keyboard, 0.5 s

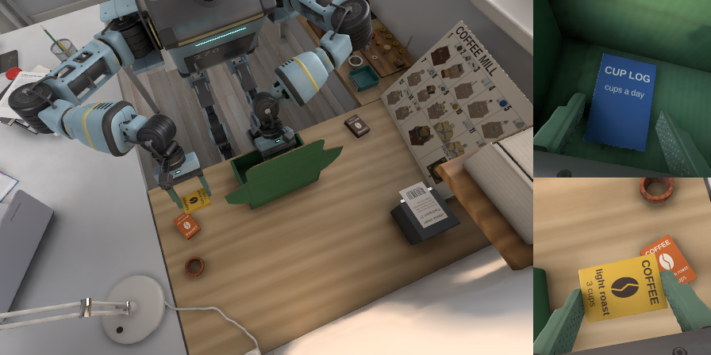R -246 708 256, 20 86 -46, -92 0 -40, 73. L 6 790 380, 23 82 -53, -91 -1 -41, 70. Base. Camera 816, -5 91 40, 100 6 0

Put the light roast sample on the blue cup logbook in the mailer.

R> d32 r1 w15 x4 L> d30 r78 w19 i8 q1 j4 z6
